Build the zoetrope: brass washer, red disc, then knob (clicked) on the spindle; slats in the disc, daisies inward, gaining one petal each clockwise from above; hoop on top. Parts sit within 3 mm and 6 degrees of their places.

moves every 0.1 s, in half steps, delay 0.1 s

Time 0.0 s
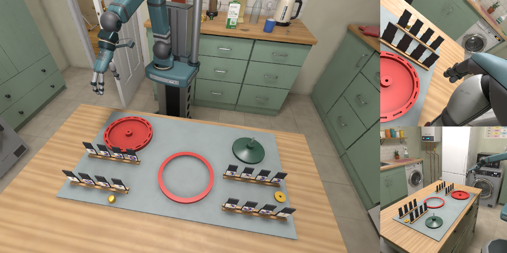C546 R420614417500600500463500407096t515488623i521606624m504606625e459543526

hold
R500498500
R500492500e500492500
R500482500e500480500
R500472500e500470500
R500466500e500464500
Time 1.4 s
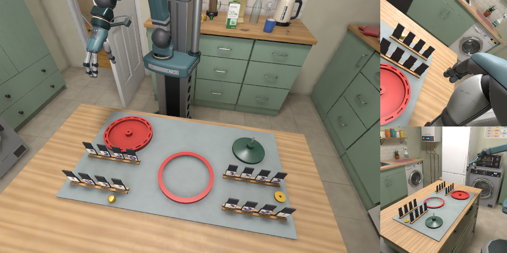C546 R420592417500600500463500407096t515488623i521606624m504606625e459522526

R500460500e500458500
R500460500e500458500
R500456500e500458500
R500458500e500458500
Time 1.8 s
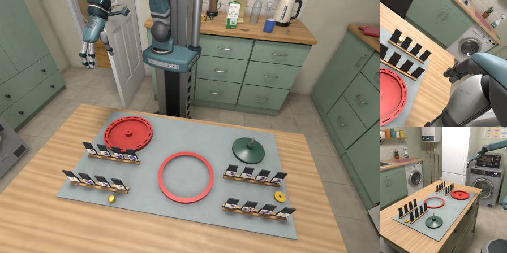C546 R420585417500600500463500407096t515488623i521606624m504606625e459515526

R498460500e500458500
R498458500e500458500
R500458500e500458500
R500458500e500458500
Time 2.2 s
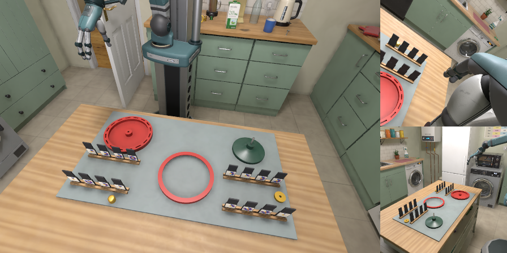C546 R420576417500600500463500407096t515488623i521606624m504606625e459506526

R500460500e500458500
R500460500e500458500
R500458500e500458500
R500458500e500458500
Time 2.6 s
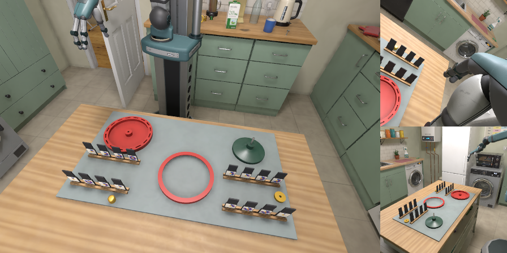C546 R420567417500600500463500407096t515488623i521606624m504606625e459497526

R500460500e500458500
R500460500e500458500
R500458500e500458500
R500456500e500458502
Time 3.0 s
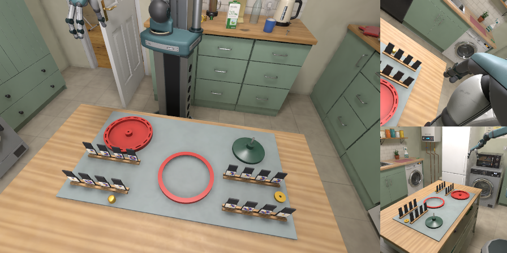C546 R420558417500600500463500407096t515488623i521606624m504606625e459488526

R500458500e500458500
R500460500e500458500
R500466500e500458500
R500472500e500462498
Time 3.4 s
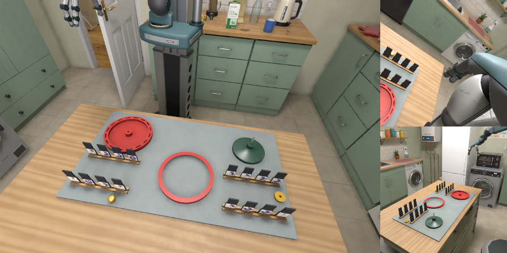C546 R420549417500600500463500407096t515488623i521606624m504606625e459480526

R500482500e500474498
R500490500e500488500
hold
hold
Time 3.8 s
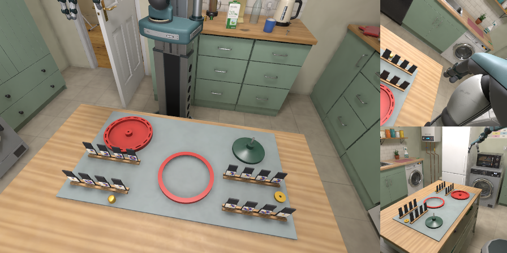C546 R420545417500600500463500407096t515488623i521606624m504606625e459474526

hold
hold
B500500503
B499500510
B497500520
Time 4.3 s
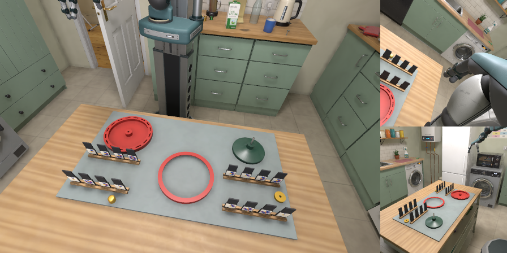C546 R421545417500600500463500407096t515488623i521606624m504606625e459474526

B495500530
R502500502 B494500539
B494500548
B493500556
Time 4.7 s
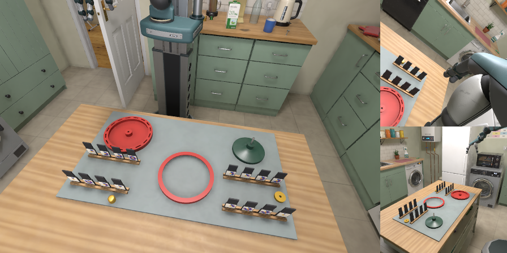C546 R437545415500600500474500403096t515488623i521606624m504606625e463474527

B491499562
R502498502 B490499568
R502498502 B490499573
B490499578
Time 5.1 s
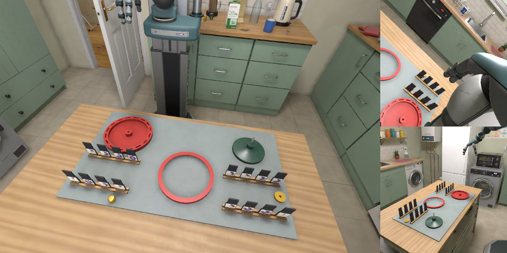C546 R466545415500600500494500400096t515488623i521606624m504606625e468474530

B489499581
B488499583
B488499583
B488499583
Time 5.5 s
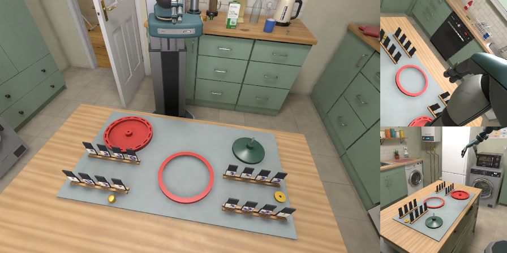C546 R500545423500600500518500402096t515488623i521606624m504606625e474474535

B489499581
B489499579
B490499575
B490499570
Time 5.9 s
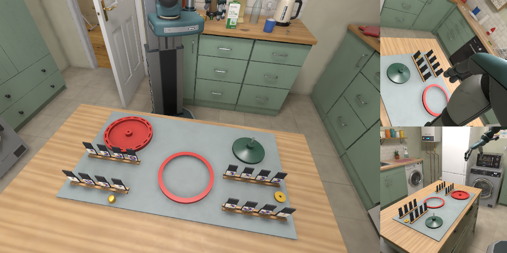C546 R526545436500600500538500407096t515488623i521606624m504606625e478474540

B491499565
B492499559
B493499551
B494500542
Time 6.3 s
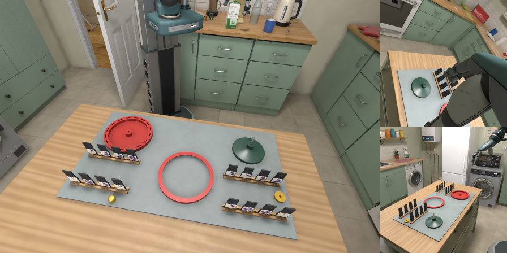C546 R548545452500600500555500416096t515488623i521606624m504606625e481474546

B495500533
R498500498 B497500525
B498500516
B500500506
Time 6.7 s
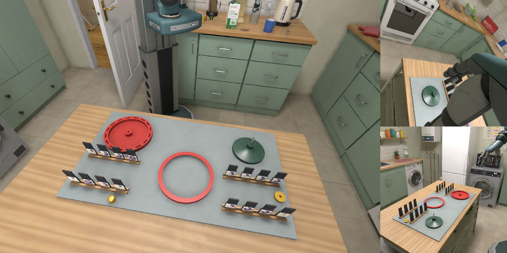C546 R556545461500600500562500421096t515488623i521606624m504606625e482474549

B508500501
B521500499
B535500500
B547500501
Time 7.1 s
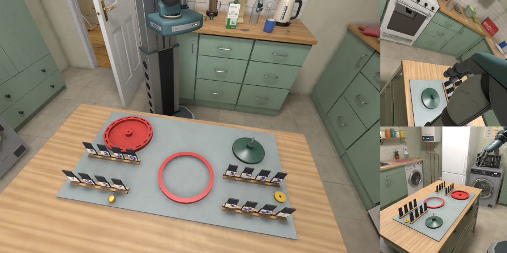C546 R560545458500600500562500422096t515488623i521606624m504606625e484474547

R502502496 B556500501
B561500501
B562500501
B560500500
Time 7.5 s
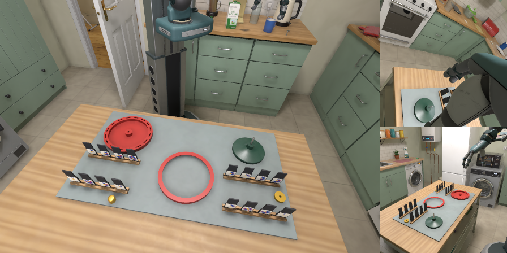C546 R577545436500600500562500422096t515488623i521606624m504606625e502474524

B555500500
B547500500
B535500500
B522500500
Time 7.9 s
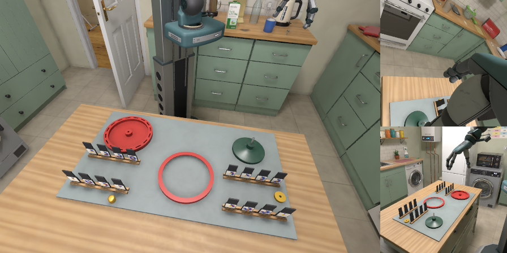C546 R589546421500600500562500422096t515488623i521606624m504606625e512474511

B509500499
B503500492
B503500481
B506500469
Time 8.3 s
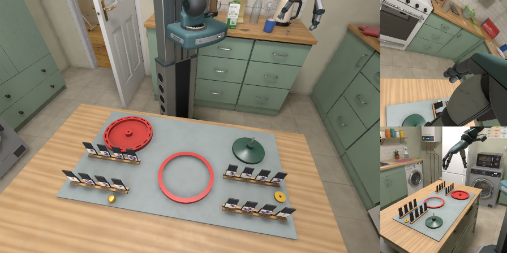C546 R589545417500600500560500420096t515488623i521606624m504606625e516474505

R502502494 B509500459
B511499449
R498500500 B513499440
B515499433
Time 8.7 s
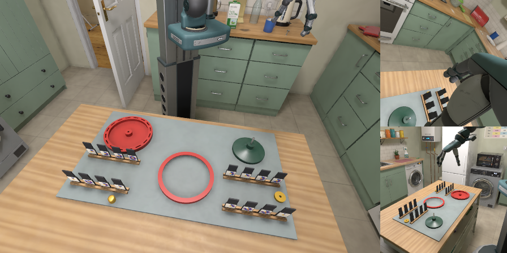C546 R577545403500600500550500414096t515488623i521606624m504606625e516474501

R498500498 B517499428
B518499423
B518499420
B518498419
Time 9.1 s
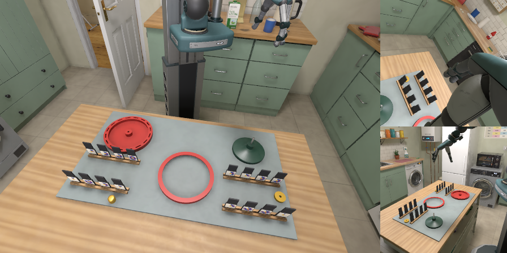C546 R552545383500600500531500405096t515488623i521606624m504606625e514474493

B518498419
B518498423
B517499427
B516499433
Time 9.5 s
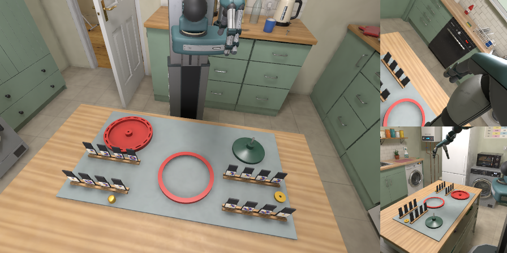C546 R518545367500600500505500400096t515488623i521606624m504606625e508474482

B514499438
B512499446
R500500500 B510499456
B508499466
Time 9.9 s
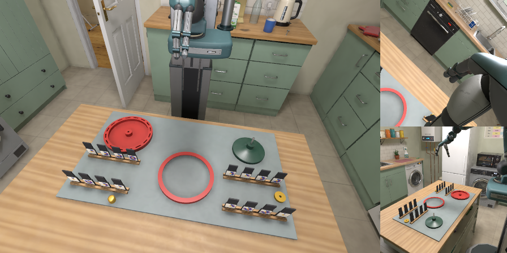C546 R495545362500600500488500401096t515488623i521606624m504606625e504474477

B505499477
B502499489
R502498502
hold
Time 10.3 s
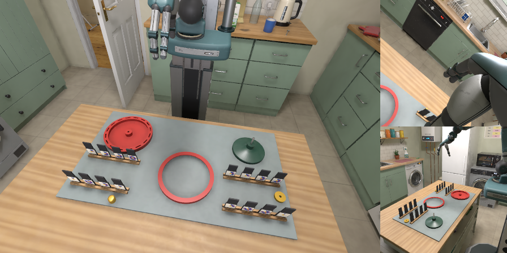C546 R489545361500600500484500401096t515488623i521606624m504606625e503474476

hold
hold
R504508494502504496500t500508501i500493501m500492500 B500500500
R510516490506508492500t500512501i500488501m500488500
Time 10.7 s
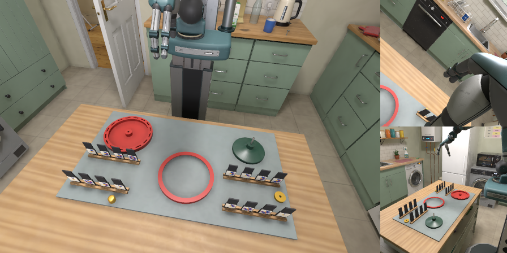C546 R489546361501600500483501401096t515489623i521604625m504605625e503474475

R517528479510514486500t500512501i500486501m500488500
R521538473511520482500t500512500i500489500m500488500
R525544469513522480500t500512500i500489500m500488500
R529546469515524482500t500513500i500489500m500488500
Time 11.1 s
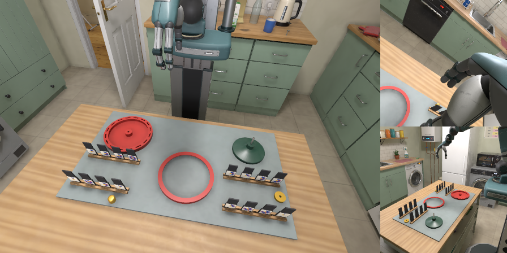C546 R494553356514599508471511405068t515505624i521588626m504589625e502476465

R529548469515526482500t500513500i500489500m500488500
R529548469515526482500t500501500i500500499m500499500
R529548469515526483500t501510499i500494499m500497499
R529548469516528485500t500502500i500495500m500495500
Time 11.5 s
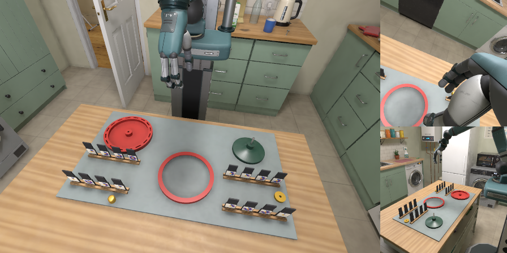C546 R501563350529595515457527414052t515514624i521580625m504581625e502480453

R529548469516528485500t500503500i500495500m500495500
R529546469516528487500t499501500i500497500m500496500
R529546469516528489500t500512498i500493499m500497499
R529548469516528489500t502526494i500484497m500493498
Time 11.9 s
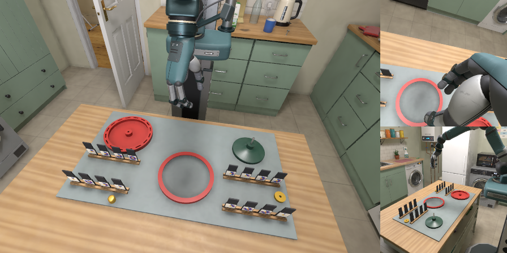C546 R507573343541589519443542429039t515520624i521573625m504575625e502487440

R529548469518530491500t500505500i500497500m500498500
R529548471518530491500t500491502i500506501m500501501
R529548471516530493500
R529548471516528495500
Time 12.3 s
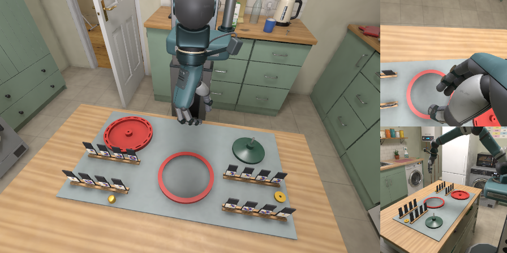C546 R513582338550584520434552446032t515525624i521571625m504573625e504494431

R529546469518528497500
R529546469518530497500
R531548471516530499500
R531548471516530499500
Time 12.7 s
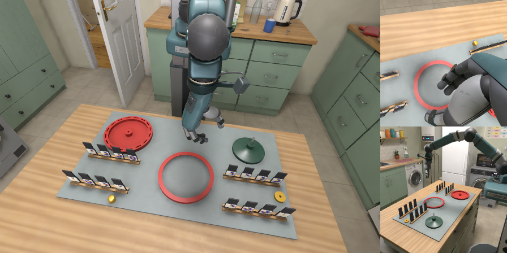C546 R520593330557580519425560472040t515519625i521574625m504574625e507509417

R529546471516530501500
R529546471516530503500
R529544471516528503500
R527542473514526506500
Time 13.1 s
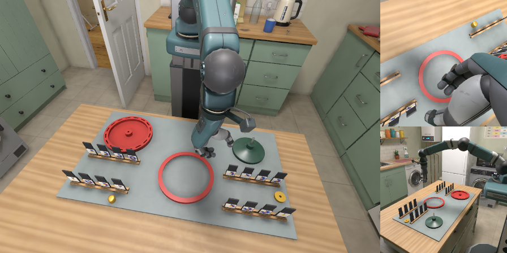C546 R526601325559579517421561493040t515519625i521574625m504574625e510521410

R521532479510520504500
R514522488506512504500
R506510496504506502500
hold
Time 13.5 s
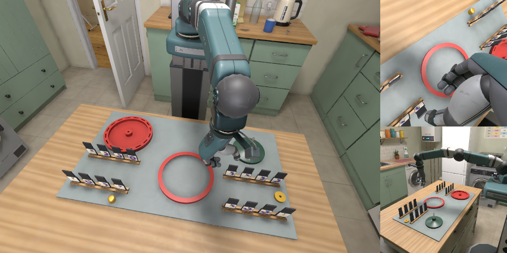C546 R530607321559580515419558508040t515519625i521574625m504574625e513540403

hold
hold
hold
R482502499498502500500
R464506499498506500500
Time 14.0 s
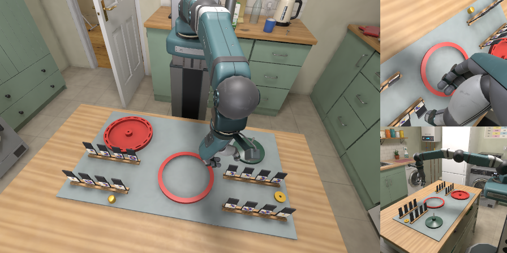C546 R529608321559580515419558509040t515519625i521574625m504574625e512542403

R440512500496510500500
R422518498496512500500
R406520499494516500500
R400522499494516500500
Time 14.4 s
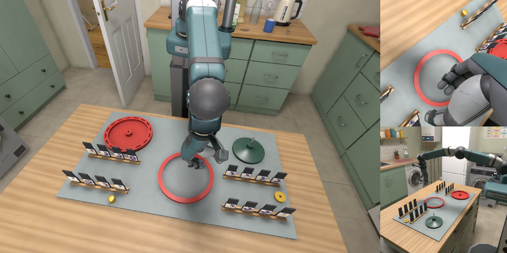C546 R516611320560580509420559513040t515519625i521574625m504574625e507537404

R398522499494516500500
R398524499494518500500
R398524499494518500500
R400522499494518500500
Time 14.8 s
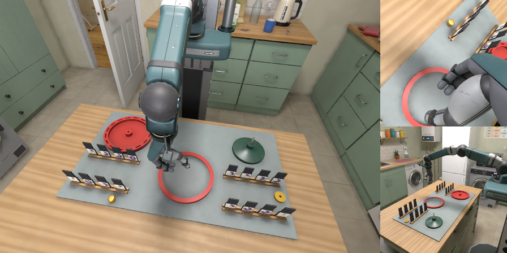C546 R491616320560580496422559521040t515519625i521574625m504574625e494535405

R400524499494516500500
R400522497494516500500
R398522497494516502500
R400524499494516502500
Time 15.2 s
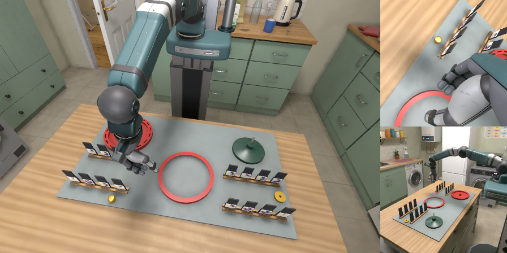C546 R472620319559580487425560527040t515519625i521574625m504574625e486538405

R406522499494516502500
R416518499494514502500
R438514498496510502500
R458510499498506500500
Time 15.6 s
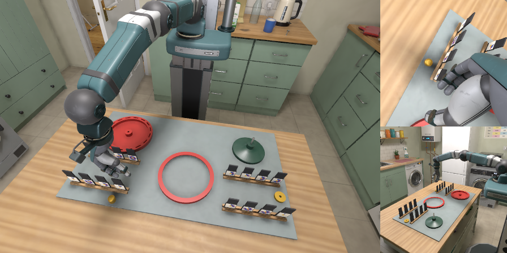C546 R453625319556580478427560533040t515519625i521574625m504574625e476547406

R480506499
hold
hold
hold
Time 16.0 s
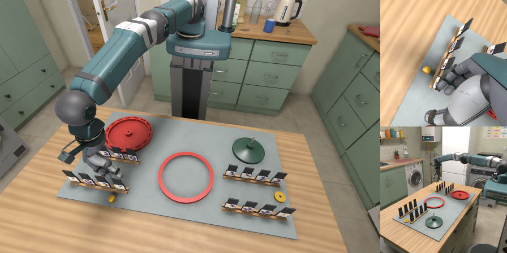C546 R449626319555580477428560534040t515519625i521574625m504574625e474553407

R512500500498496500500
R526500499498490500500
R546498499498482500500
R562500496498476500500
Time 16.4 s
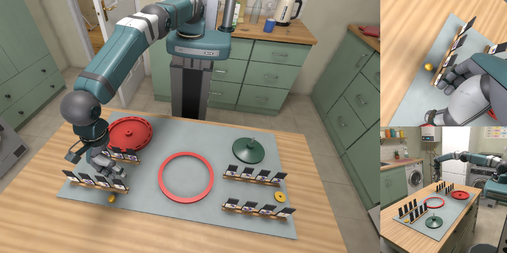C546 R453626319556580479426560530040t515519625i521574625m504574625e475549407

R576500496496470502500
R584498495496464502500
R588498495496462502500
R588500495496462502500
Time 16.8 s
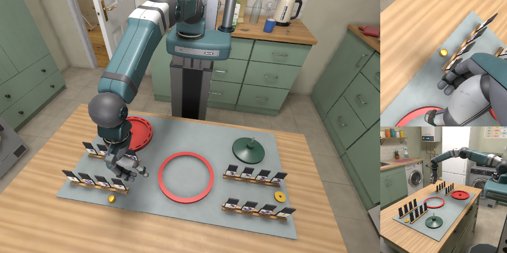C546 R472626318559580492420560507040t515519625i521574625m504574625e484539406

R588500495496464502500
R590498495496464502500
R590498495496462502500
R590498495496462502500
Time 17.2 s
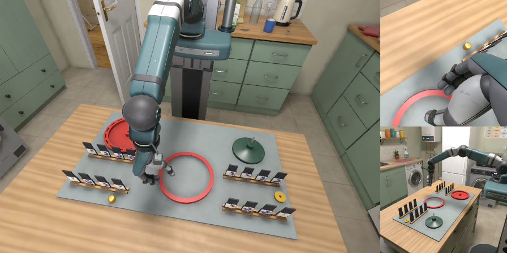C546 R491626317559581506421559483040t515519625i521574625m504574625e493535405

R590500495496462502500
R590500495496462502500
R590500495496462502500
R590500495496462502500
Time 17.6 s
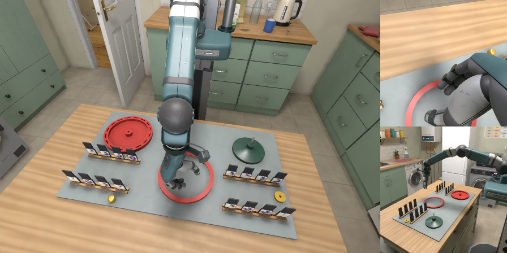C546 R507626317555582518427557463040t515519625i521574625m504574625e500535404

R590500495494462502500
R590500495494462502500
R592498495496464502500
R592498495496464502500
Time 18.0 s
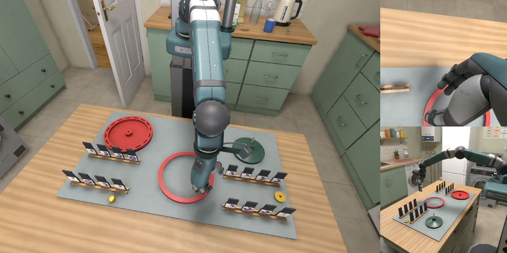C546 R528626316545584531442554440040t515519625i521574625m504574625e511538404

R592500495494462502500
R590500497494464502500
R582500497496468502500
R568500498496472502500
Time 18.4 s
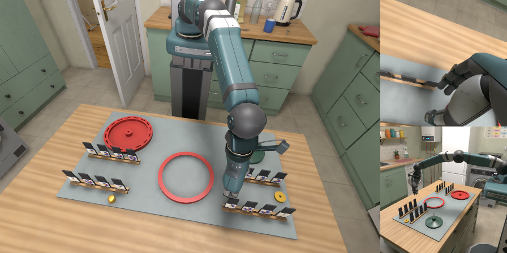C546 R544626316536585538457551426040t515519625i521574625m504574625e518543404

R550500498496480502500
R534498499498488500500
R518500499500494500500
R506500500
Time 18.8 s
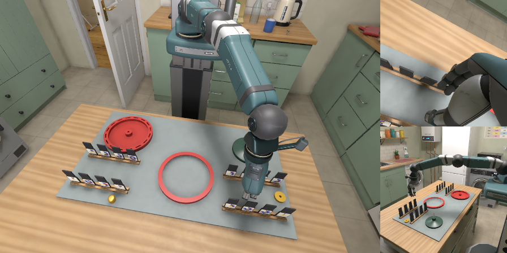C546 R554626315530586541467550420040t515519625i521574625m504574625e524551404

hold
hold
R506500500498496500500t500495500i500505500m500505500
R512500502494490500500t500493500i500507500m500507500
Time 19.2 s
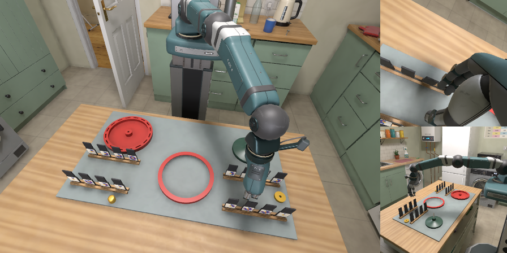C546 R554626315529586541467550420040t515519625i521574625m504574625e524551404

R522498503490482500500
R530496507488476500500
R538498507486472500500
R540498507484470501500
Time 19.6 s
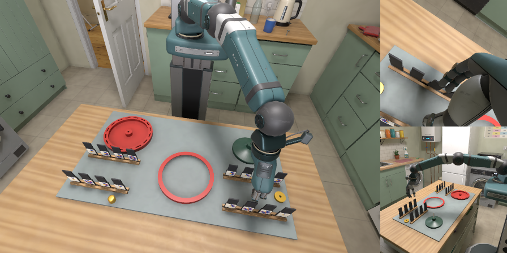C546 R560625316522590538482542411053t515513625i521581625m504581625e527544405

R542498509482468503500
R542498509482466503500
R542498509480468503500
R542498509480468503500
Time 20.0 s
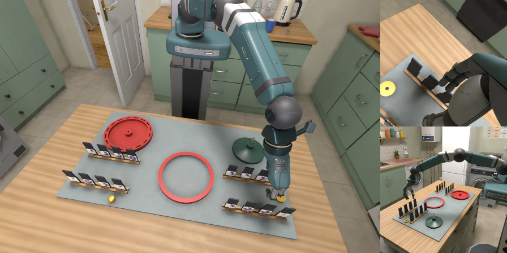C546 R568625317513594531500531405054t515513625i521581625m504581625e530539407

R542496511482468505500
R544498511482470505500
R544500511480470505500
R542500509480470505500
